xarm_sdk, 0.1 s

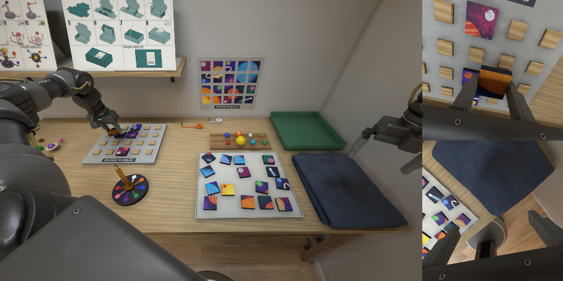R 589 -232 271, 0 0 -100, 0 -100 0, 110. L 428 764 105, 18 9 -98, -49 87 -1, 45. Base. Head 29 43. Camera 123 40 608, 64 35 -68, 48 -88 0
right.set_servo_cartesian([588.8, -232.2, 270.7, -180.0, 0.0, 0.0])
right.set_gripper_position(850)
left.set_servo_cartesian([427.8, 763.8, 104.5, -179.7, 11.6, -150.7])
left.set_gripper_position(347)
base.move(0.0, 0.0, 0.0)
head.move(28.6, 43.0)

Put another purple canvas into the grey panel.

right.set_servo_cartesian([588.9, -232.2, 270.6, -180.0, 0.0, 0.0])
left.set_servo_cartesian([401.3, 811.4, 79.0, -180.0, 11.7, -150.7])
left.set_gripper_position(327)
